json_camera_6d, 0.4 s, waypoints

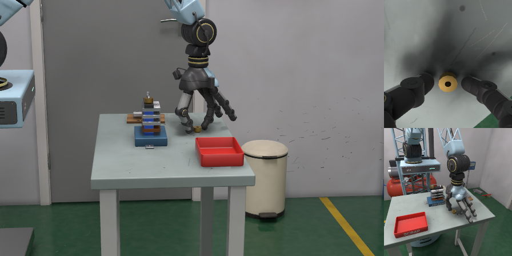R 16 -11 1914, -1 96 27, 75 -17 64, 36, tips 0 -31 176, 30 119 162, 0 28 178, -30 120 161. Camera 533, 1 -96 -27
{"arm": {"position": [0.016, -0.011, 1.914], "rotation": [-0.660, -0.210, 0.721, 0.751, -0.169, 0.638], "gripper": 0.036, "thumb": [0.000, -0.031, 0.176], "index": [0.030, 0.119, 0.162], "middle": [0.000, 0.028, 0.178], "ring": [-0.030, 0.120, 0.161]}}

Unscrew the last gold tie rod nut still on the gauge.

{"arm": {"position": [0.016, -0.020, 1.912], "rotation": [-0.661, -0.210, 0.721, 0.751, -0.169, 0.639], "gripper": 0.036, "thumb": [0.000, -0.031, 0.176], "index": [0.030, 0.124, 0.158], "middle": [0.000, 0.028, 0.178], "ring": [-0.030, 0.124, 0.158]}}
